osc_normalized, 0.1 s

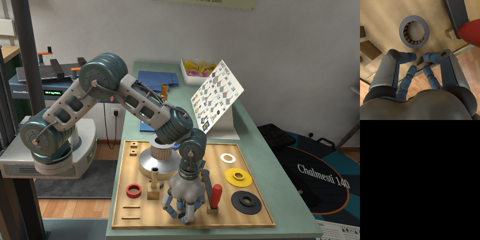R 503 -270 876, 0 0 -100, 19 -98 0, 30, tips 0 -25 157, 25 0 157, 0 24 158, -25 0 158. Base. Camera 374 -851 1550, 13 86 -50, 99 -9 10

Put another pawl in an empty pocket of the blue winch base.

[0.002, -0.002, -0.004, -0.001, 0.000, 0.018, 0.62, 0.000, 0.000, 0.000, 0.000, 0.000, 0.000, 0.000, 0.000, 0.000, 0.000, 0.000, 0.000, 0.000, 0.000, 0.000]
